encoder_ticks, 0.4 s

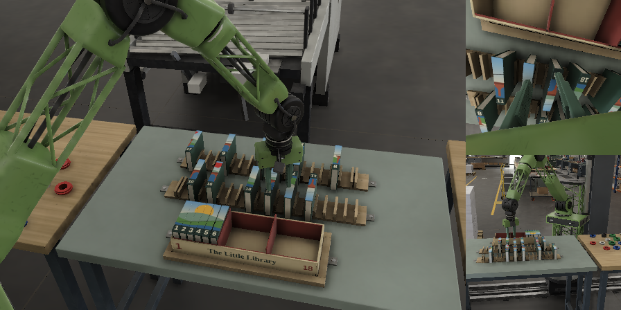R joints 5 41 103 0 36 113, 853 -74 100, 0 0 -100, -88 48 0, 42. Torso joints 640. Base. Camera 199 -758 933, 48 64 -61, 77 -63 -6
2109,2518,3219,2051,2456,3332,42,640,0,0,2048

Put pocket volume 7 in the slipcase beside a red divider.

2109,2545,3153,2049,2494,3615,42,641,0,0,2048
